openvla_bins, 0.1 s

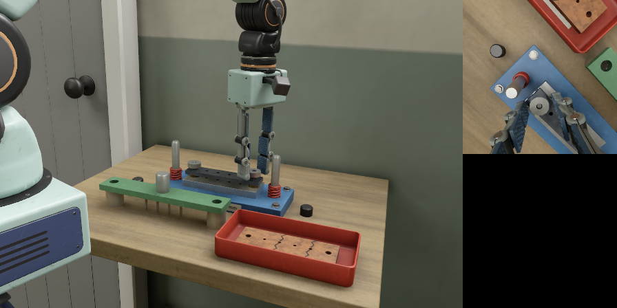R 43 21 803, -3 95 31, -76 18 -62, 39. Base. Camera 355, 3 -95 -31

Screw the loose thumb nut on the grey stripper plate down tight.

127 128 128 129 86 115 72 128 128 128
